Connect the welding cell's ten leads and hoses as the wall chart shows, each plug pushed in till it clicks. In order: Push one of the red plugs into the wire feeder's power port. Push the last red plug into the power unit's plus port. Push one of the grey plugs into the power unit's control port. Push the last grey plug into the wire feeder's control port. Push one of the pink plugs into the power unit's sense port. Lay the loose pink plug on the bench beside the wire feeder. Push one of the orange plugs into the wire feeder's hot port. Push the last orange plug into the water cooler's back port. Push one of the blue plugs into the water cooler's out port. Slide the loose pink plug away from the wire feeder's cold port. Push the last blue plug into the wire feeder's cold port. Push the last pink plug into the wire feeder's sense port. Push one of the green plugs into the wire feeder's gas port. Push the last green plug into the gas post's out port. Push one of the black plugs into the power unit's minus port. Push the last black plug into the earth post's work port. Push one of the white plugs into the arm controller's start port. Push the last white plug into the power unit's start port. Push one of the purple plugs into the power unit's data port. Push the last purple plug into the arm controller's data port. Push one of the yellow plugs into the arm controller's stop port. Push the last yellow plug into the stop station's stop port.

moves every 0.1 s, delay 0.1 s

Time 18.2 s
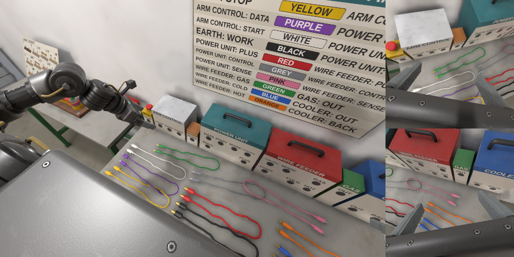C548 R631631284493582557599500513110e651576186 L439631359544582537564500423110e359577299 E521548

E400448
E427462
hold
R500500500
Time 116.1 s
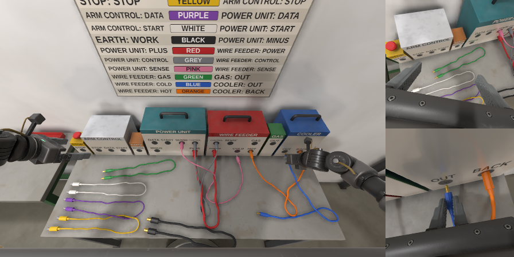C551 R621694355500586551600500499014e636609263 L397630328527582550588500452110e343576243 E500551

R500500507
R500500508
hold
R501501507
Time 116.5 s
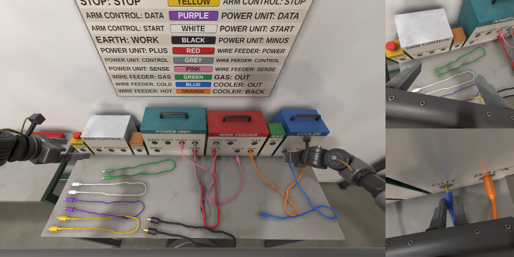C551 R621694357500587550600500500014e635610266 L397630329527582550588500452110e343576244 E500551

hold
hold
hold
R500501508
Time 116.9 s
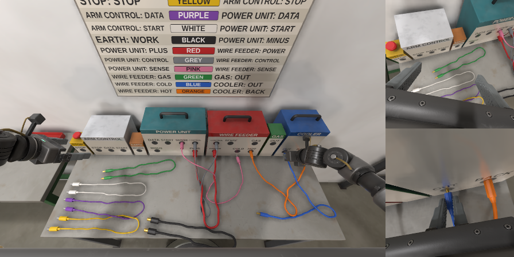C551 R621694358500586551600500500014e634610266 L397630328527582550588500452110e343576243 E500551

R500501514
R500501515
R501501514
hold
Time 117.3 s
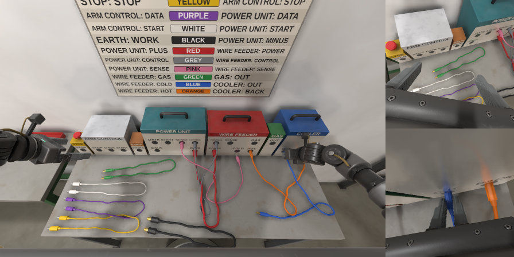C551 R621694361500587550600500500014e633610270 L397630329527582550588500452110e343576245 E500551

hold
R500502503
R500501497 L500501503
R500501496
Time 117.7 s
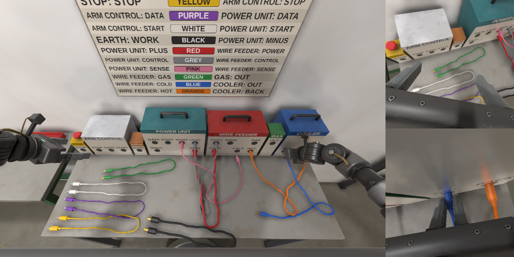C551 R621694361500587549600500500014e633610269 L397630329527582550588500452110e343576244 E500551

R500501496 L500500500
hold
R500501496
R500501497 L501500500
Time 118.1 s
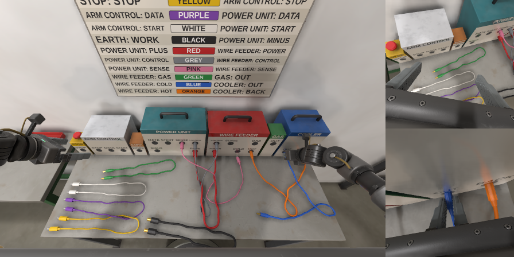C551 R621694359501586551600500499014e633610266 L397630328527582550588500452110e343576243 E500551

R500501501
R500501505
R501501506
R500501506 L500500501
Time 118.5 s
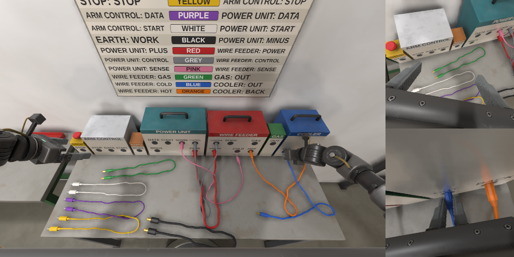C551 R621694360500586550600500499014e633610268 L397630329527582550588500452110e343576244 E500551

hold
hold
R501501502
R500501500501500500516
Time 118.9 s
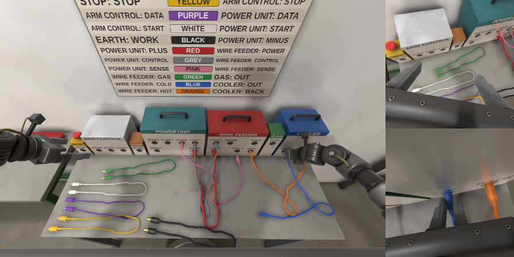C551 R621694361500587550600500500014e633610269 L397630329527582550588500452110e343576244 E500551

R501501500
hold
hold
hold
